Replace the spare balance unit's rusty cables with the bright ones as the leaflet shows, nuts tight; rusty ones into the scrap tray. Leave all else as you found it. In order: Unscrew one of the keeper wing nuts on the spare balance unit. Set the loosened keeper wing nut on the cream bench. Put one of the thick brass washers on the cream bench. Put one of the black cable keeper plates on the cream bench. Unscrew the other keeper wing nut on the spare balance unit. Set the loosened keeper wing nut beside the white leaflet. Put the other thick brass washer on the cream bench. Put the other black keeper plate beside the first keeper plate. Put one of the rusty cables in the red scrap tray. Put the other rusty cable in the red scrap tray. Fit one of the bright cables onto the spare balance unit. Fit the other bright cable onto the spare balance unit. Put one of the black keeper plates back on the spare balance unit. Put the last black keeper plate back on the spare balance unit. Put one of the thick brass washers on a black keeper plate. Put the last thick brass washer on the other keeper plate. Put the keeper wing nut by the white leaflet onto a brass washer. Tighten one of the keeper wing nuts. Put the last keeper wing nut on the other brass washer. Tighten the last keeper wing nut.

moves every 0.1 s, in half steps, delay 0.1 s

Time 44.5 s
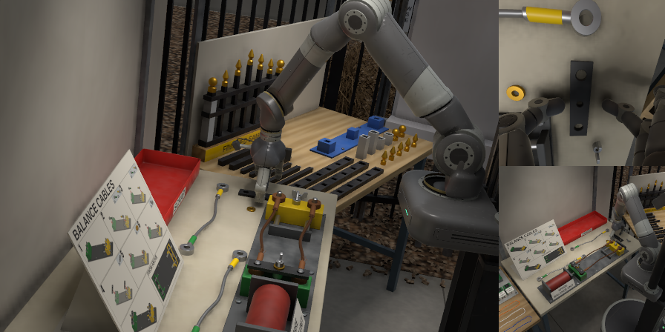C522 R540719756501600508516491598059t500462667i530617663m500544674r470617664e580575702

Rt500486508i500505496r500506495
Rt500487505i500502498r500503497
Rt500486503
Rt500485501r500504496
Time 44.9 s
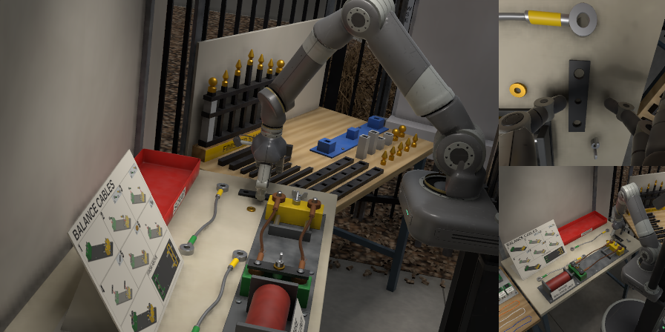C522 R541717757501600507515493599060t500464673i530623658m500547678r470621660e582574703

Rt500483501i500503497r500505496
Rt500481502
Rt500479503
Rt500478504r500501499
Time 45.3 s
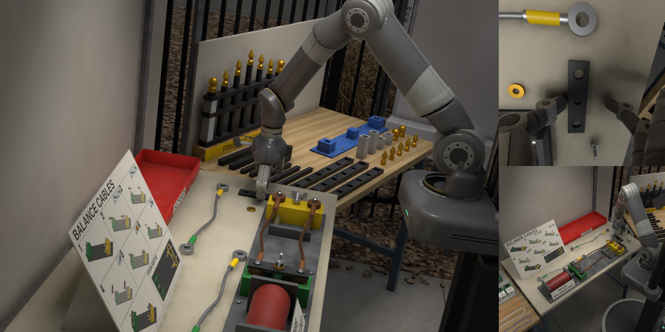C522 R541718757501600507515493599059t500465670i530621660m500548678r470624658e581574703

Rt500476504
Rt500475505i500504496
Rt500474505
Rt500473505
R499522489504500498500t500473504i500503497
